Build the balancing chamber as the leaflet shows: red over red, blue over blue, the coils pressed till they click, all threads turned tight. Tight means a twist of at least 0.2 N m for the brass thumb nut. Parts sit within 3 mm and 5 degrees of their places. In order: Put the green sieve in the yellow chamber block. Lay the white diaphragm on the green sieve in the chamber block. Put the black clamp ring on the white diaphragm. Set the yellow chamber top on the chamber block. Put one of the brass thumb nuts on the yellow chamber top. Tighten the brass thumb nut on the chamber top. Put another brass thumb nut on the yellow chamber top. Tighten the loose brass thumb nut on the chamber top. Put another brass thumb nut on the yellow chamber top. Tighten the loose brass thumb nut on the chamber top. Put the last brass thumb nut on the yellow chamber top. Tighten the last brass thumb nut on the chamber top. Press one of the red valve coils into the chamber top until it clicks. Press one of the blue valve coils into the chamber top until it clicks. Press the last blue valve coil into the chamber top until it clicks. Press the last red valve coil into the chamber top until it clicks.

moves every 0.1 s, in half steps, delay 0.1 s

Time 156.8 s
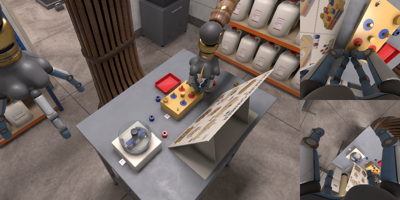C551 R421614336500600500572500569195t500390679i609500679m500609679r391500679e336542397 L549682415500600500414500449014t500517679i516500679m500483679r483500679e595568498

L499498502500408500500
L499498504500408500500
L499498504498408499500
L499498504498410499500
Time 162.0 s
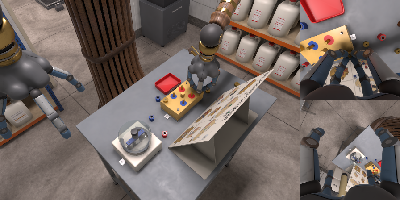C551 R421614336500600500572500569195t500390679i609500679m500609679r391500679e336542397 L549684415500600500533500594014t500517679i517496679m500484679r485502678e594569498

L498510506t500502500i504507501m502497500r495493501
L498504506t500508499i511507501m502490499r488493501
L499496504500496500500t500511500i514506501m502487500r485493501
L499490504500462500500m501488500r487498501
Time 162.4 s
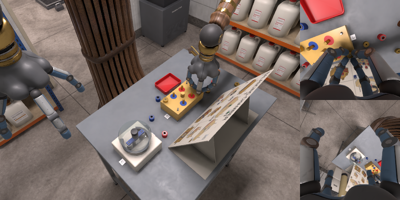C551 R421614336500600500572500569195t500390679i609500679m500609679r391500679e336542397 L549685415500600500532500595023t500522678i523503679m502479678r479496678e595569498

L499488504500426500500t500503501i503497500m499496501r496503501
L499492504500412500500i498496499m498501500r501505500
L499496504500408500500t500499500
L499498502500408500500t500499500
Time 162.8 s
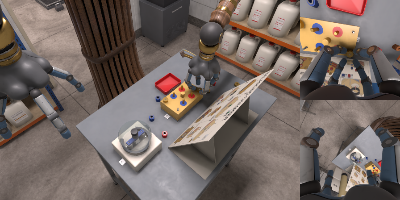C551 R420613336500600500572500569195t500390679i609500679m500609679r391500679e335542397 L549683415500600500478500597035t500527679i528501679m501472679r472498679e594568498

L499500502500408500500
L499500502500408500500i499499500
L499498504498408499500e497498495
L501498504498408499500
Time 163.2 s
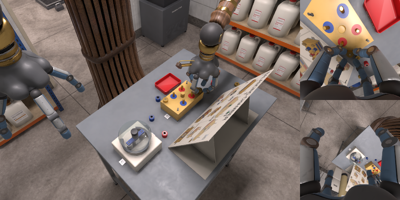C551 R421614336500600500572500569195t500390679i609500679m500609679r391500679e336542397 L549683415500600501419500559033t500526679i527500679m500473679r473500679e594568497

L501498504500408500500
L499500502499408502500
L499500502498416499500
L501506504500448500500
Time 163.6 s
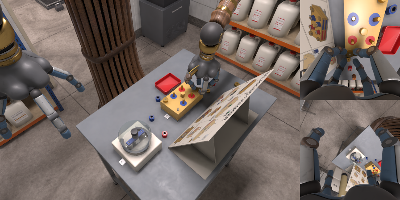C551 R421614336500600500572500569195t500390679i609500679m500609679r391500679e335542397 L549683415500600500400500500033t500526679i527500679m500473679r473500679e594567498

L499512504
L499516502
L499514502498500499500
hold
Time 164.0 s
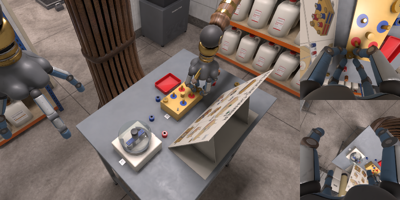C551 R421614336500600500572500569195t500390679i609500679m500609679r391500679e335542397 L549686415500600500403500477033t500526679i527500679m500473679r473500679e594569497

hold
hold
L499500504t500494500i495500500m500505500r505500500
hold
Lt500494500i495500500m500505500r505500500
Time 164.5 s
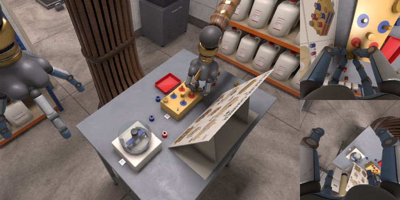C551 R421614336500600500572500569195t500390679i609500679m500609679r391500679e335542397 L549687415500600500403500477031t500525679i526500679m500474679r474500679e594569497

Lt500494500i495500500m500505500r506500500
L501498502t500499500i499500500m500501500r506500500
Lt500500499r506500499
Lt500485491i481500489m500519489r518500489
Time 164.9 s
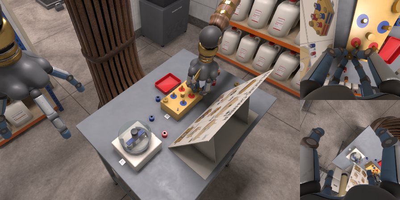C551 R420614336500600500572500569195t500390679i609500679m500609679r391500679e335542397 L549686415500600500403500477023t500520680i522500680m500478680r479500680e594569497

Lt500473483i464500476m500536476r534500476
Lt500464475i453500462m500546463r545500462
Lt500466476i454500463m500545464r543500464
L501496502500504500500
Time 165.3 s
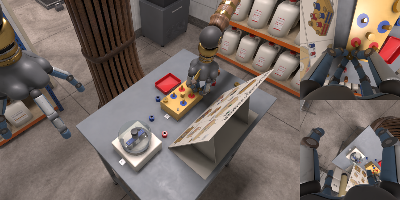C551 R421614336500600500572500569195t500390679i609500679m500609679r391500679e335542397 L549687415500600500403500477019t500518679i520500678m500480678r482499678e594569497

L501496502500510500500m502544465
L501496502500514500500m503544465r542501465
L501496502500514500500
L499496502500514500500
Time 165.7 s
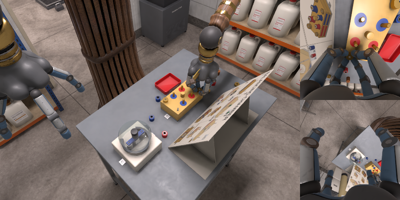C551 R421614336500600500572500569195t500390679i609500679m500609679r391500679e335542397 L549687415499600500402499482018t500518678i520499678m498480678r482500678e594570497

L499496502500516500500
L499496502500516500500
L501496502498514499500i456503465m505544465r543498465
L501496502498514499500
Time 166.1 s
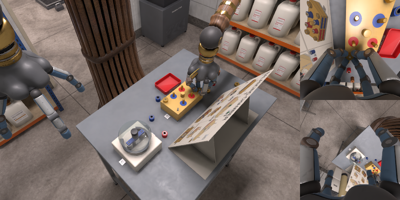C551 R421614336500600500572500569195t500390679i609500679m500609679r391500679e335542397 L549687415499600500400499496017t500518678i519497678m497481678r482502678e594570497

L501496502500514500500i457505465r543496464
L499496502501514498500
L499496502501516498500i457506465m508543465r543494464
L501496502500516500500
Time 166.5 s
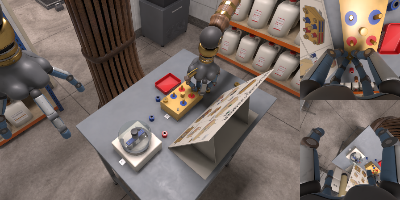C551 R421614336500600500572500569195t500390679i609500679m500609679r391500679e335542397 L549687415500600500400500507017t500518678i518497678m496481678r482503678e594570497

L501496504500514500500
L501496504498512499500i457509465m510543465r543492464
hold
L501496502500502500500t499468477i457511465m512543465r543491465
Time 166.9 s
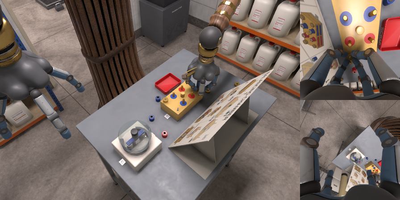C551 R421614336500600500572500569195t500390679i609500679m500609679r391500679e335542397 L549687415500600500401500517016t500517678i518495678m495481678r482504678e594570497

hold
Lt499468477i457512464r542490465
L501496502500504500500
L501496502500512500500t499468477i457513464m513543465r542489465
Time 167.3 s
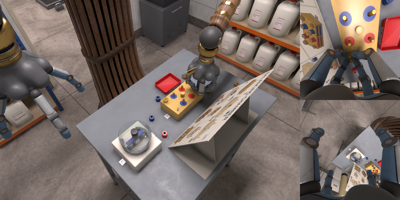C551 R421614336500600500572500569195t500390679i609500679m500609679r391500679e335542397 L549687415500600500402500518016t500517678i518495678m495481678r482504678e594570497

L501496502500516500500
L501496502498516499500t499468477i457514464m514543465r542488465
L501496504498516499500t499468477r542487465
L501496504501518498500t499468477i457515464m515543465
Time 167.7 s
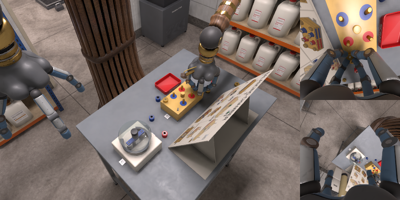C551 R421614336500600500572500569195t500390679i609500679m500609679r391500679e335542397 L549687415499600500403499526016t500517678i518496677m495482678r482504678e594570497

L501496502501516498500t499467477i456515463r542486465
L501496502500512500500t498468477
L501496502500508500500t498468477r542486464
L499496502500508500500t499467477i457509465r542492465
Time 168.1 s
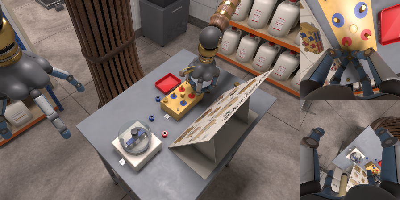C551 R421614336500600500572500569195t500390679i609500679m500609679r391500679e335542397 L549687415500600500407500535017t500518678i518498678m498481678r482502678e594570497

L500496500498508499500t499467477i459495467m497541468r537504470
L497496495498508499500t499468477i466483472m490542466r518515487
L508494494499508498500t500473480m477525481r510509494
L511492491498512499500
